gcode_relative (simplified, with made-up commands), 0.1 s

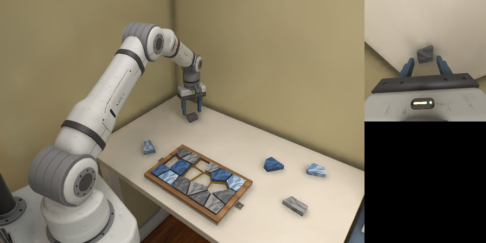R 676 285 39, 0 0 -100, -95 32 0, 59. Camera -22 -525 729, 51 64 -57, 77 -64 -3

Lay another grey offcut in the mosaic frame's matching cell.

G91 G1 X0.1 Y0.1 Z-3.6
